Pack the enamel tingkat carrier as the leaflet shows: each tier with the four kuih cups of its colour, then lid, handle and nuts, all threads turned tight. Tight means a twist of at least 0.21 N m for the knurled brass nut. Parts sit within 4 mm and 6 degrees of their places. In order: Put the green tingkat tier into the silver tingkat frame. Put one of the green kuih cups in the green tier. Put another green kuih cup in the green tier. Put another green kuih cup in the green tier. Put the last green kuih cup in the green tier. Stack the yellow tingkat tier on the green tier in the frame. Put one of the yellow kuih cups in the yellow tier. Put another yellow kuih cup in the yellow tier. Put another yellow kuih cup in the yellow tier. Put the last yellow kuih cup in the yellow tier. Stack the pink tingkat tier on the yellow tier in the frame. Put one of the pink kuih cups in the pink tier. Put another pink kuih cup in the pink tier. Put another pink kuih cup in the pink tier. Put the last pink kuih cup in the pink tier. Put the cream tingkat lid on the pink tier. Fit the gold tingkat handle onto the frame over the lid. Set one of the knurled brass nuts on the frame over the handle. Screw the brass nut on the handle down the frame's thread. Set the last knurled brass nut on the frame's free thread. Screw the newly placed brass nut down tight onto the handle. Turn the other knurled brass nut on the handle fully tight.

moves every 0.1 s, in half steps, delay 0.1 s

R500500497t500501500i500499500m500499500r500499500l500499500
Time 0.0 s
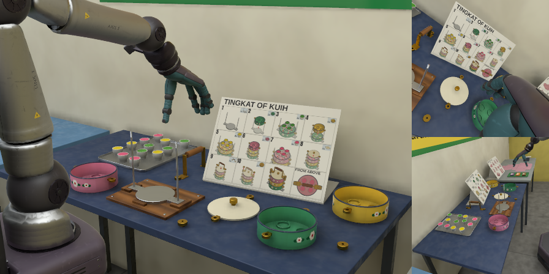C517 R485578556500600500568500573096t515488623i521606624m504606625r487607622l472604602e415505467

R504496499500504500500t500512501i500488501m500488500r500488500l500491505
R510490500502510499500t500512501i500485501l500492504
R526502505503524498500t500514500i500487500m500488500r500489500
R546526511505542494500t500513500i500488500m500488500r500488500l501489503
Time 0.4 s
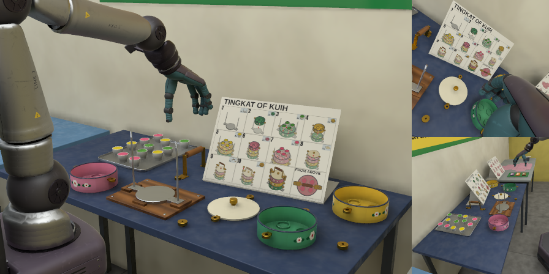C517 R486578556500600500571499571079t515500624i521592625m504595625r487595622l472595607e415505467

R566554515506560491500t500513500i500488500m500488500r500488500l500487502
R582574519506572488500t500514500i500488500m500488500r500488500l500488500
R590584523508580487500t500512500i500488500m500488500r500488500
R595588524506586485500t500510500i500489500m500488500r500488500l500491499
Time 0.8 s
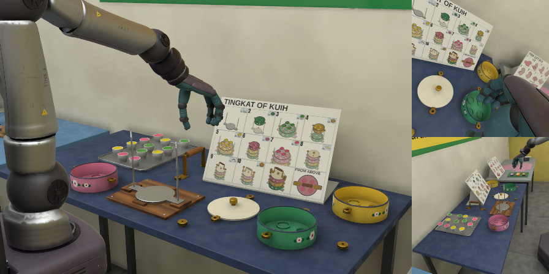C517 R497586559505600502590495544047t515516624i521577625m504580625r488580622l473579609e420505475

R598590524504590482500t500508500i500495500m500493500r500493500l500495500
R599592526501590482500t500502500i500496500m500495500r500494500l500494500
R600592527498590481500t500503500i500498500m500496500
R600592527497590482500t500504499i500496499m500498499l500497500
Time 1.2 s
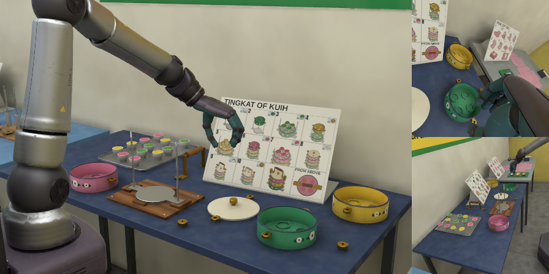C517 R513601563513599499599487496029t515524624i521568625m504570625r488569622l473572609e431508496

R600592527495590484500t500502500i500499500m500499500
R599594526492590483500t500505499i500497500m500498500
R596594525492588486500t500498500i500501500m500501500
R590594523490580487500t500498500m500499500
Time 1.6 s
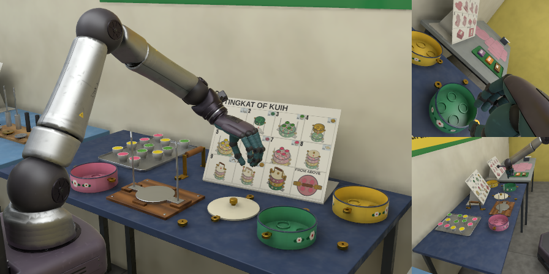C517 R530616568519597488583477449022t515529624i521565625m504567625r488568622l473570609e443524524

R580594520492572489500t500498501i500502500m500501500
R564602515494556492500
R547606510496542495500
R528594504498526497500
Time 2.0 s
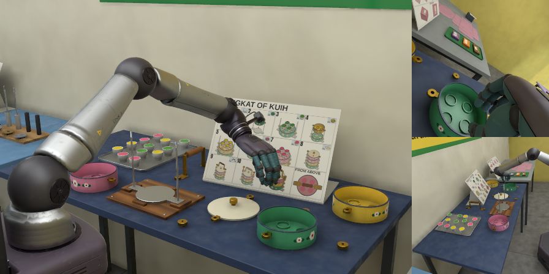C517 R542632571517595475556470423026t515526625i521567625m504568625r488568622l473570609e458553542

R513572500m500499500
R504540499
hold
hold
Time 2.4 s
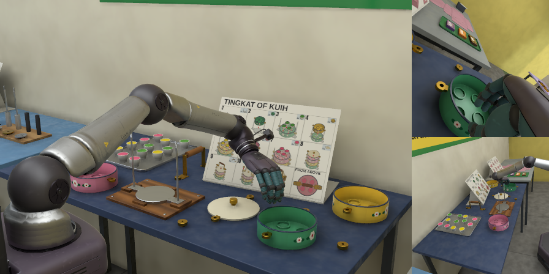C517 R545643571516595473549469418026t515526625i521567625m504567625r488568622l473570609e464570546

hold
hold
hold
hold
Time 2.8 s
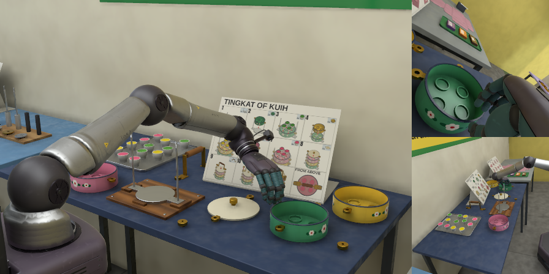C517 R545643571516595473549469419025t515526625i521567625m504567625r488568622l473570609e464570546

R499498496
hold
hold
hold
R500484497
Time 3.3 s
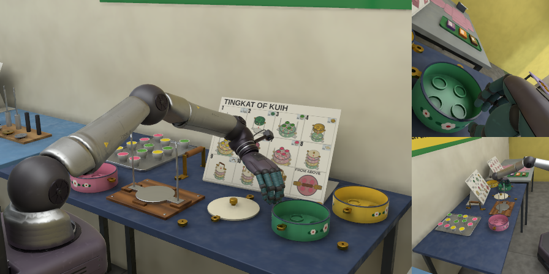C517 R545643571516595473549469419025t515526625i521567625m504567625r488568622l473570609e464570546

R500468497
R500456497
R498456497
R498468497
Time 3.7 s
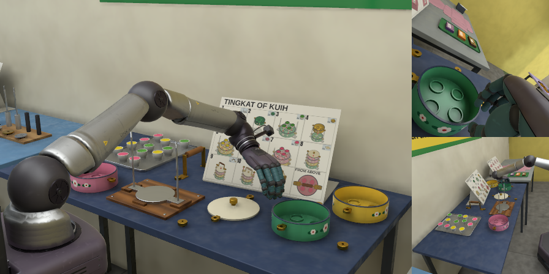C517 R545639571516595473549469419025t515526625i521567625m504567625r488568622l473570609e464568546

hold
R500492497
hold
hold
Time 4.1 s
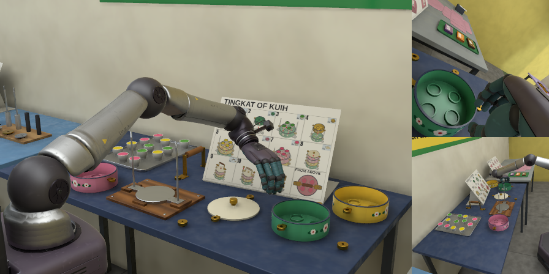C517 R545636571516595473549469419025t515526625i521567625m504567625r488568622l473570609e463566545

hold
B503497502
B511489507
B523477514
B533468519
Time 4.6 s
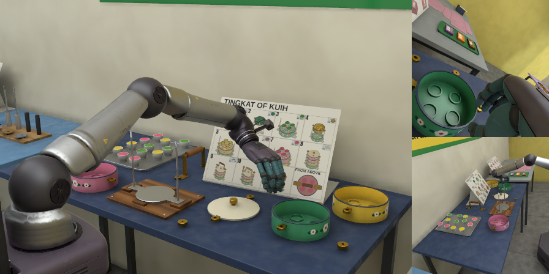C517 R546635572517595473550469419025t515526625i521567625m504567625r488568622l473570609e465566546

B539463522
B538463523
B533468520
R495496496 B523478514
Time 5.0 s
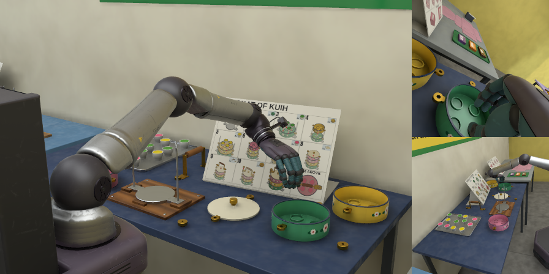C517 R561636582518595474554469422025t515526625i521567625m504567625r488568622l473570609e481566550

B511490506
hold
hold
hold
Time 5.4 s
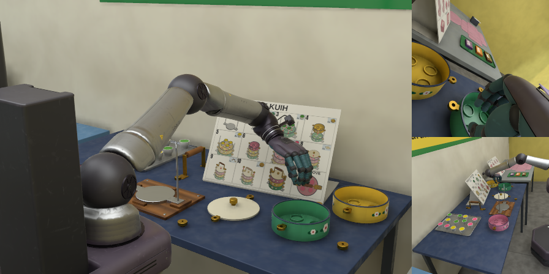C517 R566636586518595475556469423025t515526625i521567625m504567625r488568622l473570609e487565552

hold
hold
hold
hold
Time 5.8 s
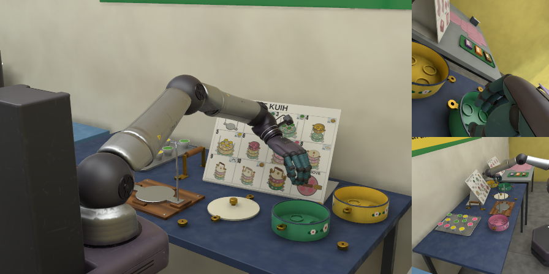C517 R566636586518595475556469423025t515526625i521567625m504567625r488568622l473570609e487566552

R497488495
R491480494500502500500
R472480484500510500500
R453494477500516500500
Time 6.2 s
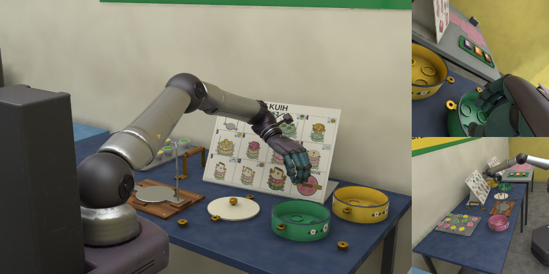C517 R565634586518595475556469423025t515526625i521567625m504567625r488568622l473570609e486564552

R449524475500518500500
R458550481500514500500
R474558488
R488550491
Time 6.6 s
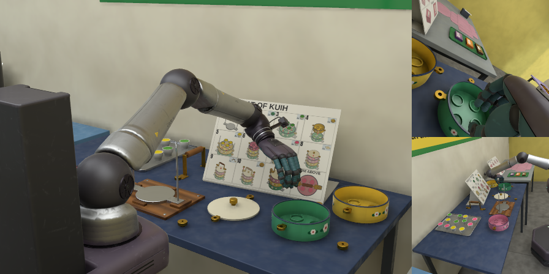C517 R557638582516595473549469419025t515526625i521567625m504567625r488568622l473570609e483562552

R496530493
hold
hold
hold
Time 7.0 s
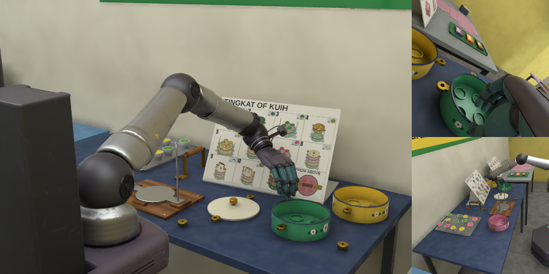C517 R556643582516595473548469418025t515526625i521567625m504567625r488568622l473570609e483565554

hold
R499512498
R500528500503502501500
R500548500
R501558497
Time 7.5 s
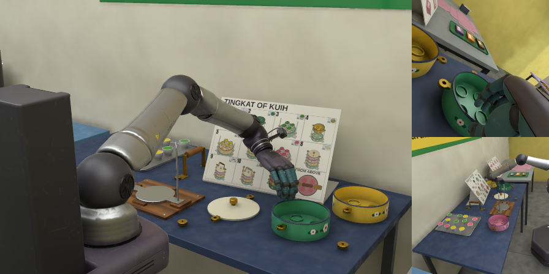C517 R556646582516595473548469418025t515526625i521567625m504567625r488568622l473570609e484566554

R501558497
R501548497
R501532497
hold
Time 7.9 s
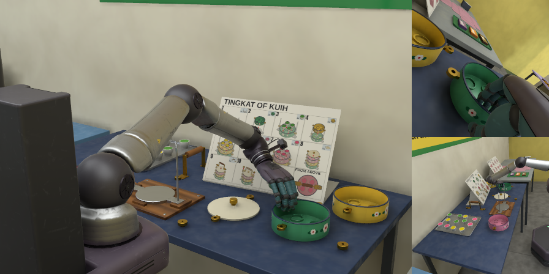C517 R556655582515595474548470417025t515526625i521567625m504567625r488568622l473570609e485572555

hold
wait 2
Rt500506500i500496500m500495500r500494500l500495500
hold
Rt500506500i500496500m500495500r500494500l500495500
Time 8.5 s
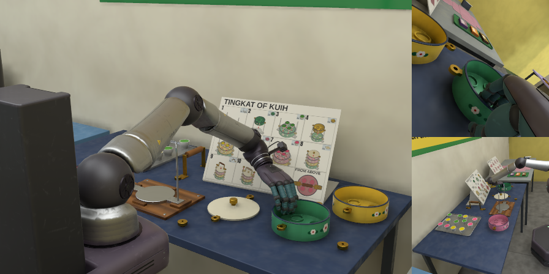C517 R556657582515595474548470417023t515528625i521566625m504566625r487566622l473568609e485573555

Rt500505500i500496500m500495500r500494500l500495500
Rt500505500i500496500m500495500r500494500l500501500
Rt500505500i500495500m500495500r500494500l500502500
Rt500505500i500495500m500495500r500494500
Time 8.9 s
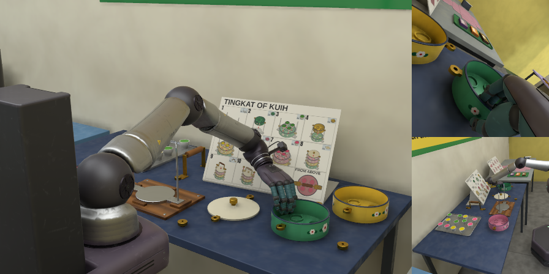C517 R556656582515595474548470417009t515535625i521560625m504559625r487558622l473563609e485573555

Rt500500499i500495500m500495500r500495500
Ri500495500m500495500r500499499
Ri500495500
Rt500507498i500498499m500500499r500497499
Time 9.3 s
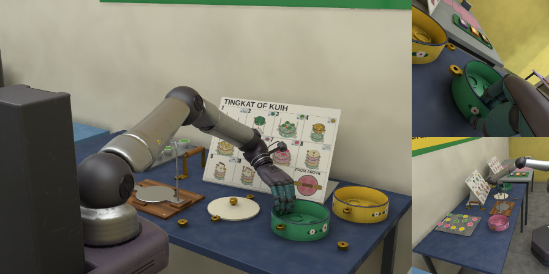C517 R556656582515595474548470418002t515536624i521554626m504552625r487554622l472566609e485573555

Rt501515496i499496497m500499498r500498499
Rt502521493i499493496m500497498r501497499l500499500
Rt502520493i499491496m500496498r501496498
R499490498i500490496
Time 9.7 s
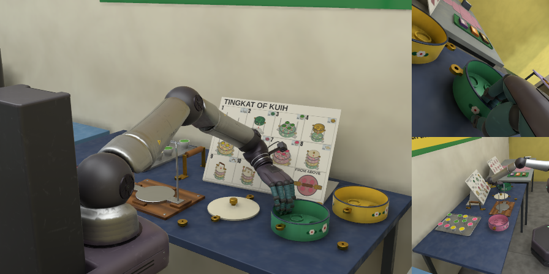C517 R556657582515595474548470418000t515539624i520554625m504552625r487554622l472565609e485573555

R499476498m501495498l500499500
R499454498t501517493
R501432497
R500424496
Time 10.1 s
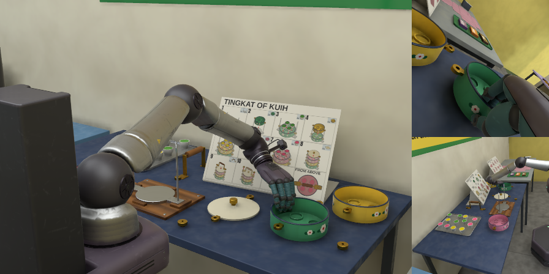C517 R556654582515595474548470417000t516540624i521555625m504552625r487554622l472564609e485571555

R501428497
R501448497
R501470497
hold
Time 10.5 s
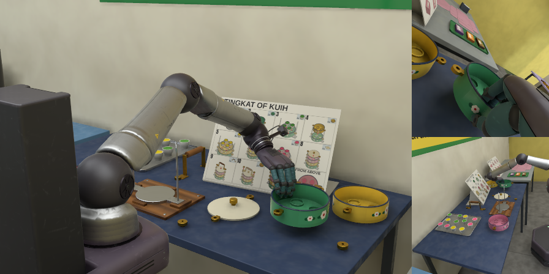C517 R556643582515595474548470417000t516540624i521555625m505552625r487554622l472564609e483564553

R499494498497500499500
hold
hold
R493484497500496500500
